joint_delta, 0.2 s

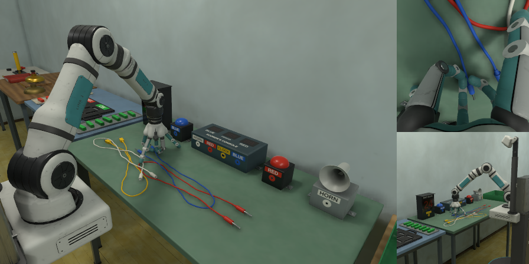R joints -25 33 100 0 47 -65, 560 229 2, 0 0 -100, 0 100 0, 4, tips 0 -6 134, 109 -36 133, 12 15 132, -3 4 135, -105 -34 136. Torso joints 562. Base. Camera -67 -646 582, 65 64 -41, 70 -71 2

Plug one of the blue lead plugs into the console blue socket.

R500487502500510500496t500506495i494502505m498499499r504495496l500500500 B500500500
